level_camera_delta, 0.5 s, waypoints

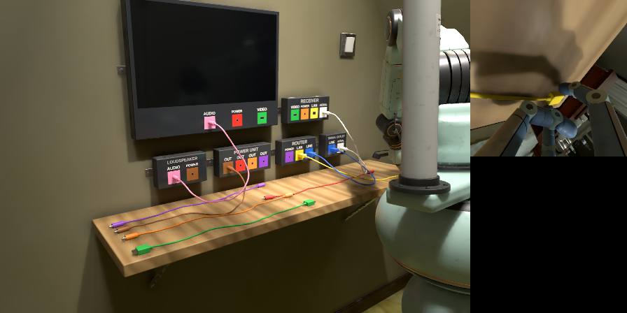R 670 363 1312, 52 78 35, 65 -63 43, 38, tips 0 28 102, 23 13 146, -23 13 147. Base. Camera 1171, 0 22 98, 100 1 0

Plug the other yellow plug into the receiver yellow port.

R500500500500499500472t500500500i476487493m524487493 B500500500
